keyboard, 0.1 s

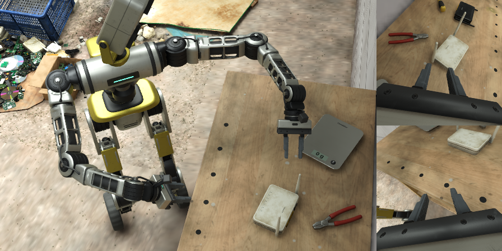R -102 1535 958, 72 62 32, 41 0 -91, 50. L 277 1475 1058, -4 70 -72, -100 -1 5, 36. Camera 1617, -4 77 63, 100 6 0

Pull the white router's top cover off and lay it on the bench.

L> d3 f6 s6 i1
